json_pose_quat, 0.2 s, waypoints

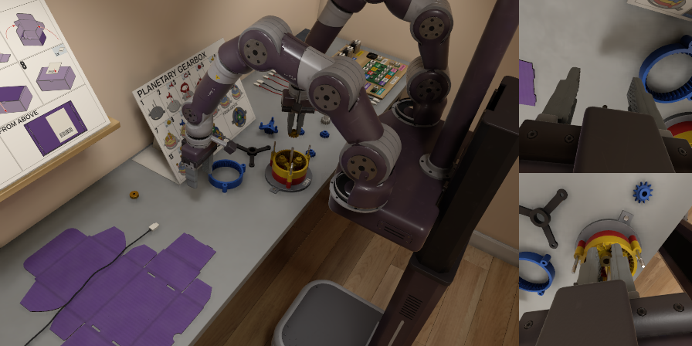R 365 -78 135, 1 -1 -100, -83 -56 0, 16. L 482 227 94, 0 0 -100, 7 -100 1, 60. Base. Camera -106 932 948, 37 -64 -67, -83 -55 7
{"right": {"position": [0.365, -0.078, 0.135], "rotation": [0.002, 0.884, -0.467, 0.004], "gripper": 0.016}, "left": {"position": [0.482, 0.227, 0.094], "rotation": [0.003, 0.999, 0.036, 0.002], "gripper": 0.060}, "base": [0.000, 0.000, 0.000]}

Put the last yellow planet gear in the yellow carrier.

{"right": {"position": [0.339, -0.030, 0.159], "rotation": [0.004, 0.872, -0.489, -0.001], "gripper": 0.009}, "left": {"position": [0.483, 0.227, 0.094], "rotation": [0.002, 0.999, 0.036, 0.002]}}
